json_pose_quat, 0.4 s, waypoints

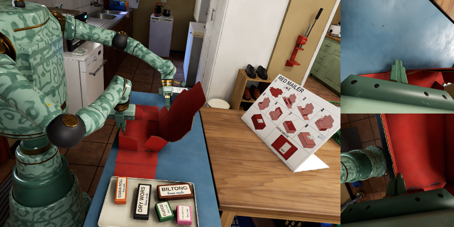R 399 -52 56, 2 17 -99, 100 1 2, 3. L 597 186 36, 10 -41 -90, 0 -91 42, 0. Base. Camera 522 -878 628, 8 86 -50, 99 -2 12
{"right": {"position": [0.399, -0.052, 0.056], "rotation": [0.051, -0.701, -0.708, -0.067], "gripper": 0.003}, "left": {"position": [0.597, 0.186, 0.036], "rotation": [0.213, 0.976, 0.008, 0.049], "gripper": 0.000}, "base": [0.000, 0.000, 0.000]}

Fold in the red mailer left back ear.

{"right": {"position": [0.399, -0.052, 0.047], "rotation": [0.052, -0.699, -0.710, -0.064], "gripper": 0.000}, "left": {"position": [0.575, 0.183, 0.044], "rotation": [0.234, 0.969, 0.017, 0.073]}, "base": [0.000, -0.001, 0.000]}
